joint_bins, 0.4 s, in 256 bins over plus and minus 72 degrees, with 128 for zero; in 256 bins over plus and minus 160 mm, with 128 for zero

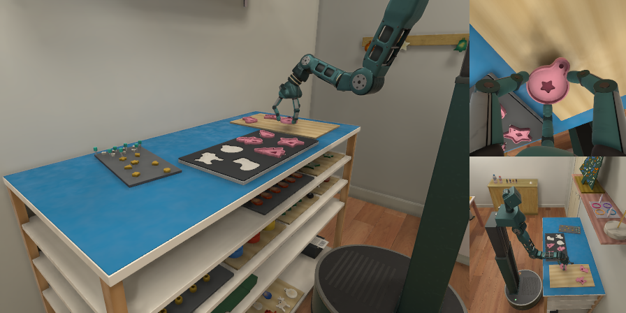R joints 14 14 95 25 -78 140, 505 -58 838, 0 -1 -100, -89 -46 0, 72, tips 0 -44 152, 38 22 152, -39 22 152. Torso joints 708. Base. Camera -126 1043 1115, 61 -71 -34, -76 -65 -1

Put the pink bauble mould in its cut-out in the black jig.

106 127 131 126 128 133 99 128 128 128 128 128 128 128 128 128 128 128 128 128
